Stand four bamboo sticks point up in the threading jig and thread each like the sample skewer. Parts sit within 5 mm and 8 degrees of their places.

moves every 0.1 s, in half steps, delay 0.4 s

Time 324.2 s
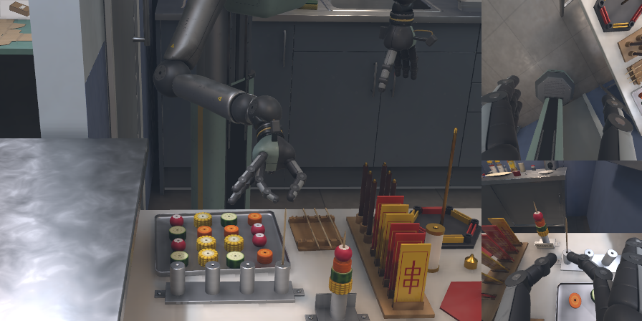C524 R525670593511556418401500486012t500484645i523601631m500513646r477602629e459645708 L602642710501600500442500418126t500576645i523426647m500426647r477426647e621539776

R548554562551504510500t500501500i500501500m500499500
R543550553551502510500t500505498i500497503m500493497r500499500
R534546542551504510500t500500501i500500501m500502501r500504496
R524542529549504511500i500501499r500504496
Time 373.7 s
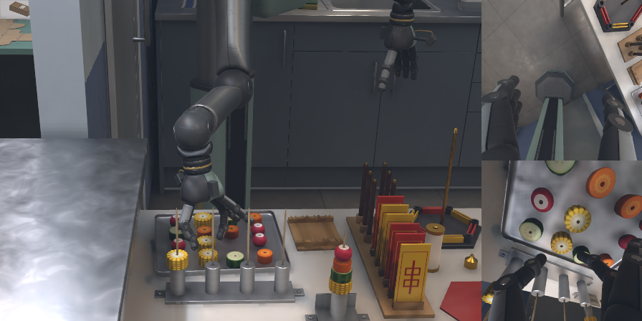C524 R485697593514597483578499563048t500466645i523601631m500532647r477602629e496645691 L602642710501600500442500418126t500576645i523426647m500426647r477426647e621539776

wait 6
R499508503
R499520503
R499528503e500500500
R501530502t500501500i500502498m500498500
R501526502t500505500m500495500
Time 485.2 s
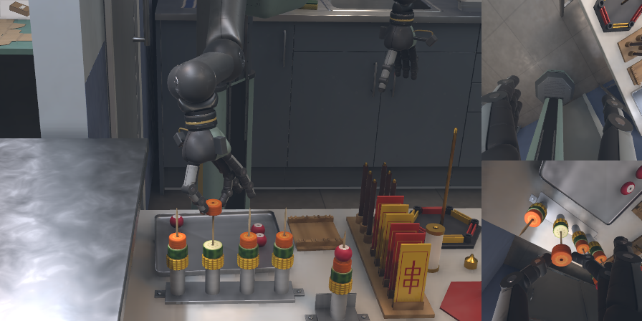C524 R488663565516597483574500567028t500476645i523586642m500522646r477578645e490619662 L602642710501600500442500418126t500576645i523426647m500426647r477426647e622539776

R500540504
R499530503
R499516503
hold
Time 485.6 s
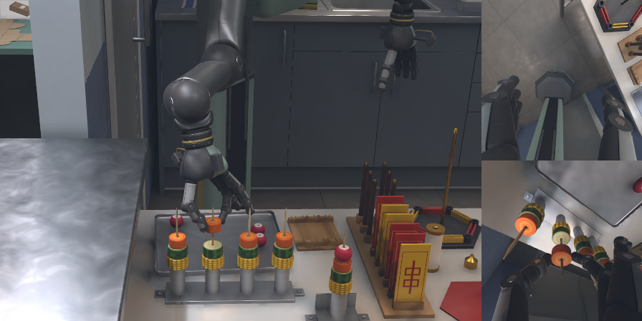C524 R488673565520596478574500567028t500476645i523586642m500522646r477578645e489623665 L602642710501600500442500418126t500576645i523426647m500426647r477426647e622539776

hold
hold
hold
Rt500504499m500494499
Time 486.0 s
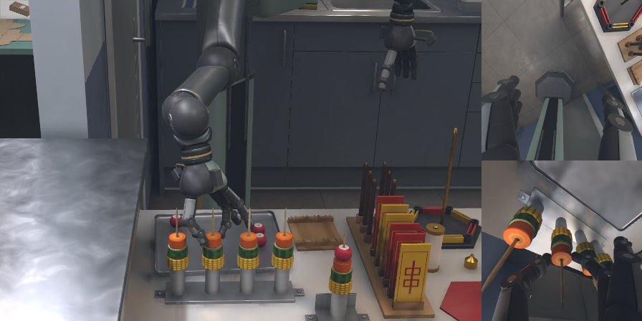C524 R488679565521595477574500567028t500476645i523586642m500522646r477578645e487624666 L602642710501600500442500418126t500576645i523426647m500426647r477426647e622539776

Rt500501500m500499500
Rt500499500m500501500
Rt500499500
Rt500499500
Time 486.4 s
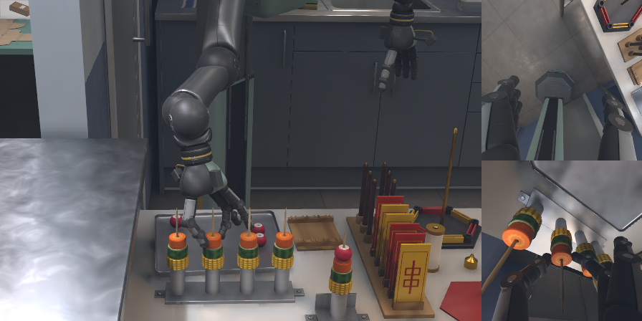C524 R488679565520595477574500567028t500476645i523586642m500522646r477578645e487624666 L602642710501600500442500418126t500576645i523426647m500426647r477426647e622539776

R502490504501502497500t500498500m500501500
R502472504502506499500t500496500m500503500
R500452504503508501500
R497436508504512500500i500507495r500511494
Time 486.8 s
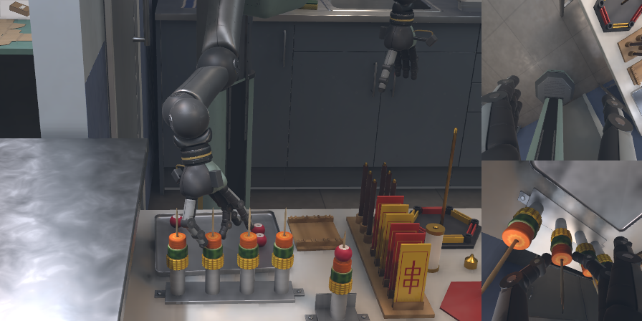C524 R488679565521595478574500567032t500475645i523586642m500524647r477578645e487624666 L602642710501600500442500418126t500576645i523426647m500426647r477426647e622539776

R494434516504518500500i500512491r500516491
R484460533507526501500i500512491m500501500r500516490
R475498553510532502500i500510492r500514490
R467538572510536502500t500501500i500506495
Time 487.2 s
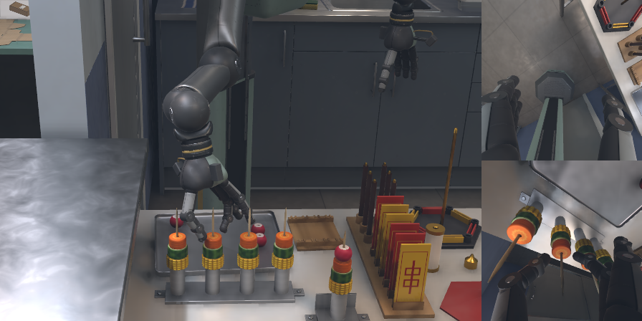C524 R488672565520596478577498564037t500472645i523586642m500526647r477578645e490623665 L602642710501600500442500418126t500576645i523426647m500426647r477426647e622539776

R461564583510538502500i500504496r500507495
R457578589511542504500
R457578589509542505500
R459578589507540506500i500501499
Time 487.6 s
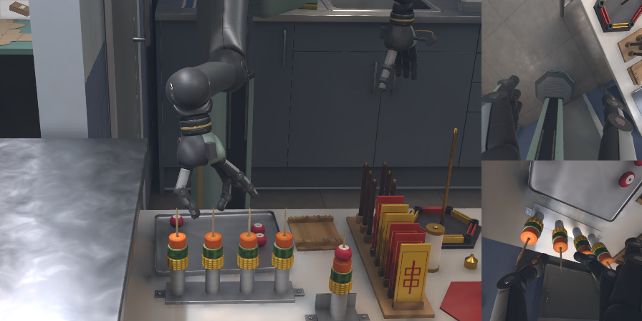C524 R483669575514597480590496543039t500471645i523600631m500527647r477599632e493631672 L602642710500600500442500418126t500576645i523426647m500426647r477426647e621539776

R463570578507538506500i500501500
R470558564506530504500
R478540545503520503500
R488522527501512502500
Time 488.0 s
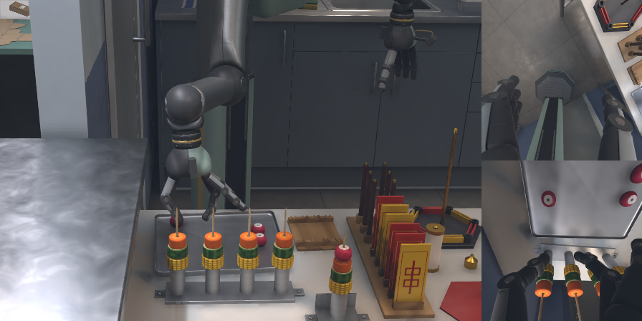C524 R474686594505599484599497513038t500472645i523602629m500527647r477602629e491644690 L602642710501600500442500418126t500576645i523426647m500426647r477426647e621539776

R495508513
hold
R499496503500500500500
hold
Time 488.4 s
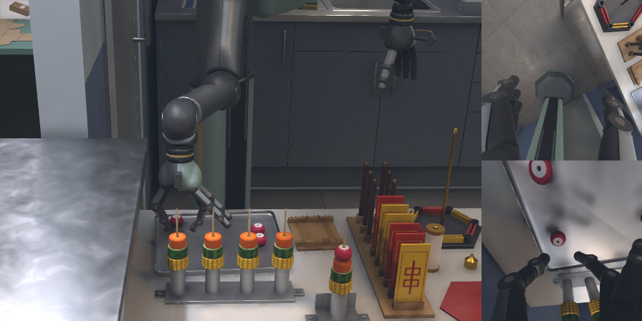C524 R469696604500599486600499496038t500472645i523603629m500527647r477602629e488649700 L602642710501600500442500418126t500576645i523426647m500426647r477426647e621539776

hold
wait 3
R499510503
R499522503
R498532501
